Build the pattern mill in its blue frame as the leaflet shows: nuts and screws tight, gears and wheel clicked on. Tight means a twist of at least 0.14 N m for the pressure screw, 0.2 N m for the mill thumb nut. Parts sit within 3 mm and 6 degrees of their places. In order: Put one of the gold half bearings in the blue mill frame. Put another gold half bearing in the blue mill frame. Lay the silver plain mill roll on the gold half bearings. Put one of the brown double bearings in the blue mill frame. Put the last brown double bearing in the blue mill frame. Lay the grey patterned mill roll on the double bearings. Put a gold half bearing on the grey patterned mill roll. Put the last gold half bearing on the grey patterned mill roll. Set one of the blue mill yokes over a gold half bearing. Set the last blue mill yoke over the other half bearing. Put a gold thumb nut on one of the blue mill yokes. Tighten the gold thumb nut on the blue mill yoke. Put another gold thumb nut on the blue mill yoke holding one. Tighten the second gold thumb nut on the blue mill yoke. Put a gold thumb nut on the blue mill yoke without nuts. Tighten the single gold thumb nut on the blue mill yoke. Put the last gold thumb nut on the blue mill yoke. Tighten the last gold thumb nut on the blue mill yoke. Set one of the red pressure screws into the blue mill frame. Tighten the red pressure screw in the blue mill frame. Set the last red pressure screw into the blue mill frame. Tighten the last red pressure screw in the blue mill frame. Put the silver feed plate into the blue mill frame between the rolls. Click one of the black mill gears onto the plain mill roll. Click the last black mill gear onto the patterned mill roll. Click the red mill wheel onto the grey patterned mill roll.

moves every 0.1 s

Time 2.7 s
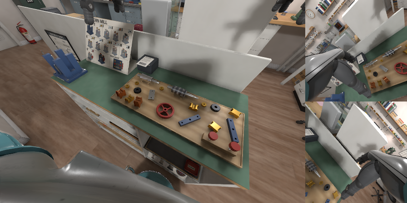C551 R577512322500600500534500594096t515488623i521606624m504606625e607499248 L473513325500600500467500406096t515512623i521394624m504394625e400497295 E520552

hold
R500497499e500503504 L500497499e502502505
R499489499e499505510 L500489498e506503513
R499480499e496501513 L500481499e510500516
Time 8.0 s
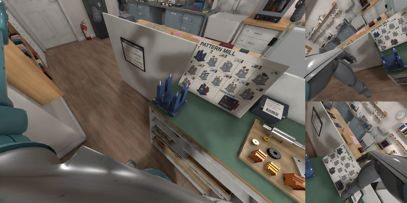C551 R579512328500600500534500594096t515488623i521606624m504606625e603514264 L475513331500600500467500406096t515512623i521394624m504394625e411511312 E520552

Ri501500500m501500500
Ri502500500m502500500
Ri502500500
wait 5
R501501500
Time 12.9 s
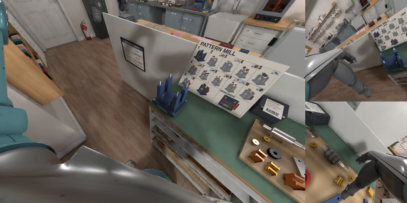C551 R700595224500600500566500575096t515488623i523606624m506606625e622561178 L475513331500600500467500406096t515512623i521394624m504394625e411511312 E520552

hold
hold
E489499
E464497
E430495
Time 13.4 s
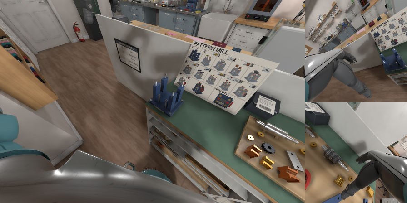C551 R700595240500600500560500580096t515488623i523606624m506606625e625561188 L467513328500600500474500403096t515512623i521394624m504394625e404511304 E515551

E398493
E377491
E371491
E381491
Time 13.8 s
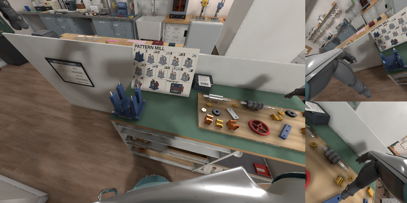C549 R668596337500600500513500599096t515488623i523606624m506606625e629562255 L422514299500600500525500403096t515512623i521394624m504394625e380512247 E485549

E406493
E441495
hold
hold
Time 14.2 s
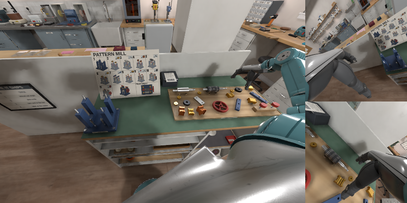C548 R634596376500600500486500599096t515488623i523606624m506606625e617563287 L406514276500600500550500413096t515512623i521394624m504394625e379512214 E470548

hold
hold
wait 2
R501511500t500502501i500495501m500498500
R502523501t500507501i500489501m500492500
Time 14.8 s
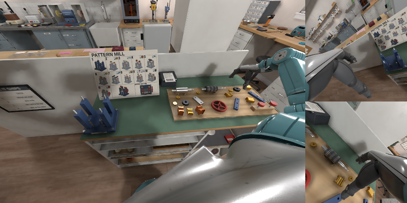C547 R633598377500600500486500599096t515488623i523604625m506606625e617563288 L406514275500600500550500413096t515512623i521394624m504394625e379512214 E470548

R502532502t500512501i500486501m500488500
R502533502t500513501i501488500m500488500
R502527501i501489500m500488500
R502519501i500489500m500488500
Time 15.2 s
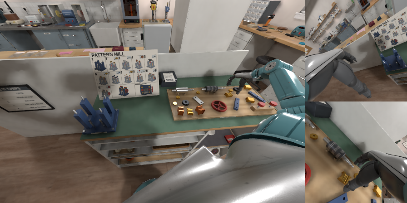C547 R634611378500600500486500599071t515503626i524587626m506591625e615567288 L406514275500600500550500413096t515512623i521394624m504394625e379512214 E470548

R501513501t500503498i500489500m500488500
R500509500t500508499i500494500m501488500
R500504500t500510500i500495500m501495500
Rt500512500i500496500m500495500
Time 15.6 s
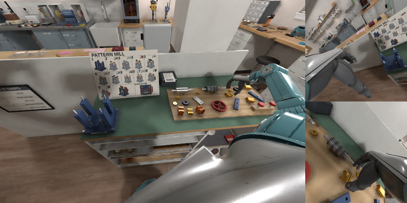C547 R634614378500600500486500599052t515510624i524577626m507577625e614568288 L406514275500600500550500413096t515512623i521394624m504394625e379512214 E470548

Rt500504500
Rt501517497i499489498m499489497
Rt500502500i500500499m500499500
Rt500507499i500498499m500498499
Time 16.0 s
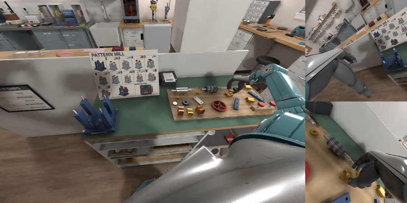C547 R634614378500600500486500599031t516523623i523569624m506570624e614568288 L406514275500600500550500413096t515512623i521394624m504394625e379512214 E470548

Rt499496501i500505501m500504501
Ri500503501
hold
R500505500
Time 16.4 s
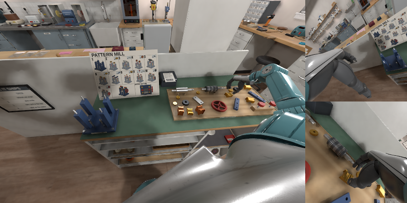C547 R634614378500600500486500599039t515520624i524573625m506573625e614568288 L406514275500600500550500413096t515512623i521394624m504394625e379512214 E470548

R499514501
R498518501
R499515500
R500509500
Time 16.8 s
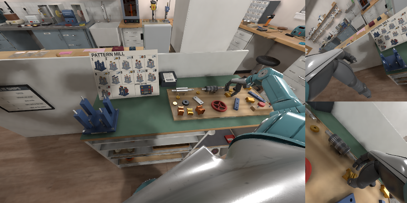C548 R634620378500600500486500599039t515520624i524574625m506574625e613570289 L406514275500600500550500413096t515512623i521394624m504394625e379512214 E470548

R500504500
hold
hold
R500501500
R500502499
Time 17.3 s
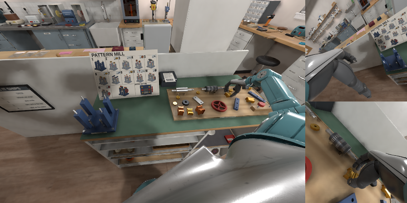C547 R634621378500600500486500599039t515520624i524574625m506574625e613571289 L406514275500600500550500413096t515512623i521394624m504394625e379512214 E470548

R500503499
R500503499
R500503500
R500503500
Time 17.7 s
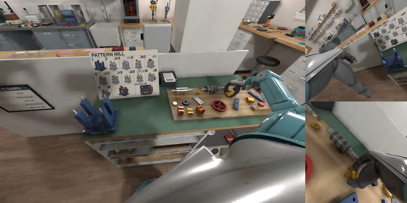C547 R634623378500600500486500599039t515520624i524574625m506574625e613571289 L406514275500600500550500413096t515512623i521394624m504394625e379512214 E470548

R500503500
R500504500
R500504500
R499503500
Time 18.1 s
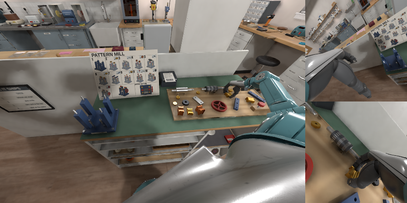C547 R634624378500600500486500599039t515520624i524574625m506573625e612572289 L406514275500600500550500413096t515512623i521394624m504394625e379512214 E470548

R500500500
Rm501501501
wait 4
Rt500503500i500497500m500497500
Rt500505500i500495500m500494500
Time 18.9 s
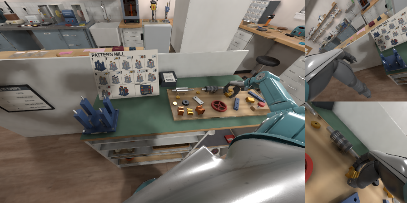C547 R634624378500600500486500599037t515521624i524572625m507572626e612572289 L406514275500600500550500413096t515512623i521394624m504394625e379512214 E470548

Rt500505500i500495500
Rt500499500i500495500m500494500
Rt500498500i500495500m500494500
Ri500495500m500494500
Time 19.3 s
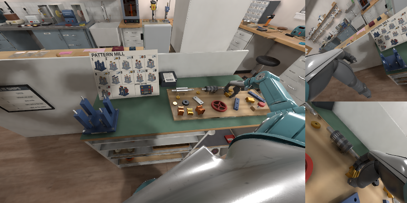C547 R634624378500600500486500599029t515521624i524566626m507565626e612572289 L406514275500600500550500413096t515512623i521394624m504394625e379512214 E470548

Ri500495500m500494500
Ri500494500m500500499
Ri500494500
Rt501506499i500498499m499496499
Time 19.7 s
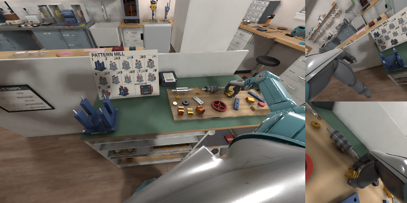C547 R634624378500600500486500599028t515520625i524561626m507564625e612572289 L406514275500600500550500413096t515512623i521394624m504394625e379512214 E470548

Rt501515497i499495498m499492498
Rt502521495i498492496m499489496
Rt502522495i498491497
Ri498490497m500490496
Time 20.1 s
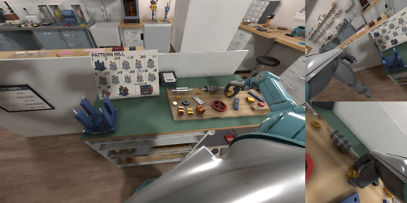C547 R634624378500600500486500599024t515523624i523561625m506561625e612572289 L406514275500600500550500413096t515512623i521394624m504394625e379512214 E470548

hold
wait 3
Re495506502
Re492510504
R500495500e493508503
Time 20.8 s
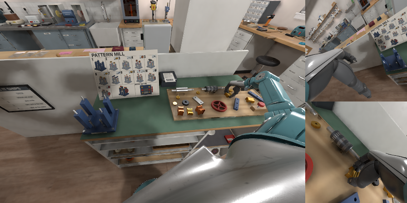C547 R634624378500600500486500599024t515523624i523561626m507561625e610574290 L406515275500600500550500413096t515512623i521394624m504394625e379512214 E470548

R500485500e498502501
R498469500
R494453499
R481448496
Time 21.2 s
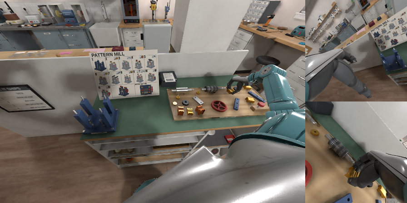C548 R633613378500600500486500599024t515523624i523561626m507561625e611573289 L406515275500600500550500413096t515512623i521394624m504394625e379512214 E470548

R462454491500499500500
R447469487500495501500
R438481485500490501500
R434490484499486501500
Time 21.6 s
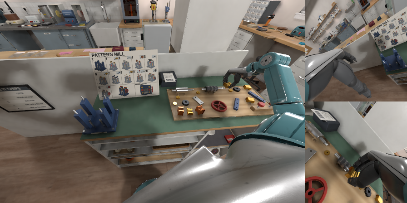C547 R613598373500600501479499598024t515523624i523561626m507561625e612576284 L406515275500600500550500413096t515512623i521394624m504394625e379512214 E470548

R433493484499485501500
R433493484499485501500
R432493484499484501500
R432493484500484501500
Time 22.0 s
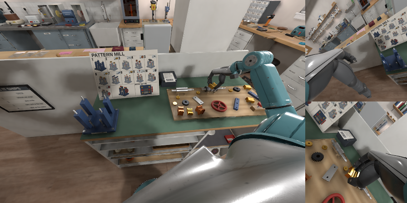C547 R586595366501600500459500591024t515523624i523561626m507561625e611579283 L406515275500600500550500413096t515512623i521394624m504394625e379512214 E470548

R432492484500484501500
R432492484499485501500
R432492484499485501500
R432492484500484501500
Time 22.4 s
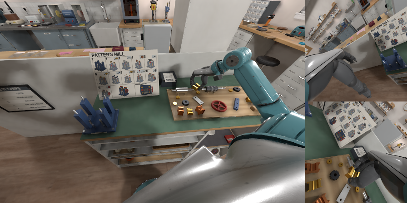C547 R558592360501600500440501580024t515523624i523561626m507561625e609576289 L406515275500600500550500413096t515512623i521394624m504394625e379512214 E470548

R432492484500484501500
R433492484500484501500
R433492484499485502500
R433492484499485502500e463504537
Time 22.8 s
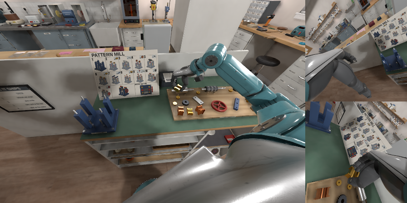C547 R530588353501600500424501565024t515523624i523561626m507561625e604569303 L406515275500600500550500413096t515512623i521394624m504394625e379512214 E470548

R432492484500485501500e450516536
R431492484500484501500e446512534
R432491485500485501500
R433491484500485501500
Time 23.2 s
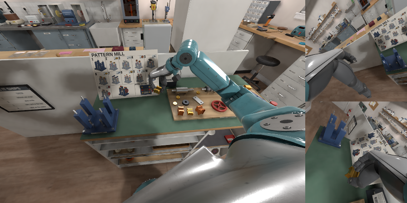C548 R502585346501600500412501547024t515523624i523561626m507561625e582574317 L406514275500600500550500413096t515512623i521394624m504394625e379512214 E470548

R433491484500485501500t500521495i499491497m499489496
R434492484500485501500
R434492484500485501500
R434492484500485501500
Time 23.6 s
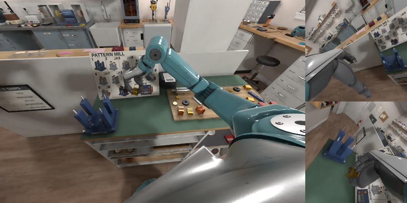C547 R474582340501600499404501527024t514523624i524561626m507561626e556574324 L406514275500600500550500413096t515512623i521394624m504394625e379512214 E470548

R433493484500485501500
R433496484500485501500
R434498484500485501500
R439498486501487501500
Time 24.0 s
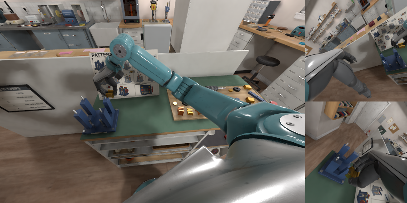C547 R446580333501600499400501505024t514523624i524561626m507562626e531568323 L406515275500600500550500413096t515512623i521394624m504394625e379512214 E470548

R448499488501489501500t502520495m499488494
R461500491500491501500
R474500494500494501500
R473502495500497502500
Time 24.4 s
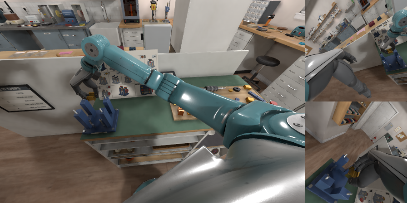C547 R429580328501600500400501492024t514523624i524561626m506561625e515561319 L406515275500600500550500413096t515512623i521394624m504394625e379512214 E470548

R460507491e470485485
R457512489e470481485
R469516492e481485490
R485517497e492494496
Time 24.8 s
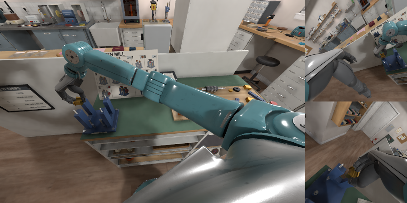C547 R414584325501600500400501490024t514523624i524561626m506561625e505555314 L406515275500600500550500413096t515512623i521394624m504394625e379512214 E470548

R495514500e499500500
R498508501e501501501
R499503501
R500500500
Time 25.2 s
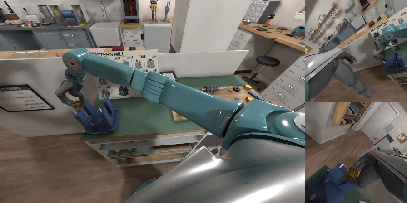C547 R412588325500600500400500491024t514523624i524561626m506561625e504555313 L406515275500600500550500413096t515512623i521394624m504394625e379512214 E470548

hold
hold
hold
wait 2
R500500499
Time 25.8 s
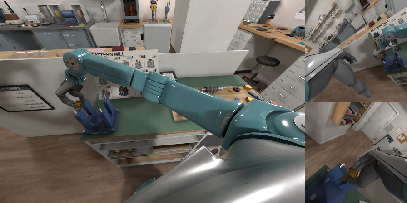C547 R412588325500600500400500491024t514523624i524561626m506561625e504555313 L406515275500600500550500413096t515512623i521394624m504394625e379512214 E470548

R499502498501501499500
R498503497502501499500e500497501
R499503498e501495503
R500503500e502496503
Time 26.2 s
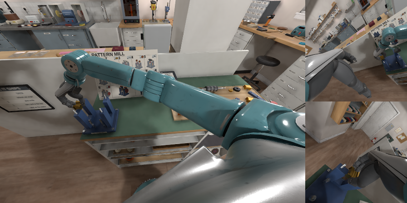C547 R412590324501600502400501492024t514523624i524561626m506561625e505554314 L406514275500600500550500413096t515512623i521394624m504394625e379512214 E470548

R500504500e501498501
R500504500e501498501
R500504500e501498502
Re501498502
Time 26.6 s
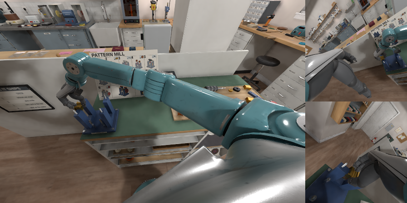C547 R412592324501600502400501492024t514523624i524561626m506561625e505553314 L406515275500600500550500413096t515512623i521394624m504394625e379512214 E470548

R500501500
hold
hold
hold
R500507500e501500501
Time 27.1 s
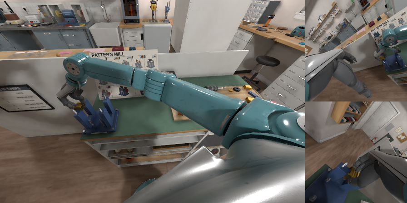C547 R412592324500600502400501492024t514523624i524561626m506561625e505553315 L406514275500600500550500413096t515512623i521394624m504394625e379512214 E470548

R500515500e502500501
R501523500e502502502
R500528500e502502501
R500530500e500502500
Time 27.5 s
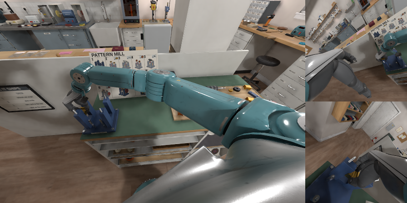C548 R412602324501600502400501492024t514523624i524561626m506561625e506554315 L406514275500600500550500413096t515512623i521394624m504394625e379512214 E470548

R500528500e499502499
R501523499e499505498
R501518500e499507497
R500512500e498506497
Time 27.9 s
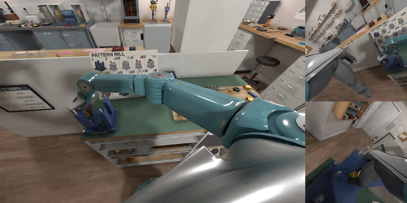C547 R412612324501600502400501492024t514523624i524561626m506561625e506556314 L406515275500600500550500413096t515512623i521394624m504394625e379512214 E470548

R500507500
R500503500
hold
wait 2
Rt501511498i499496499m500494498
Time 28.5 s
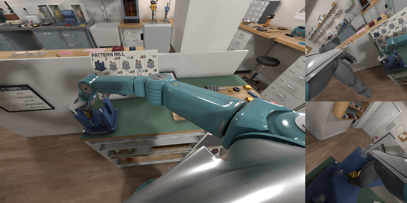C547 R412613324500600502400501492024t514523624i524561626m506561625e505557314 L406515275500600500550500413096t515512623i521394624m504394625e379512214 E470548

R500500500t500501500i500499500m500499500
Rt500499500i500501500m500501500
Rt500499500i500502500m500501500
Rt500499500i500502500m500502500
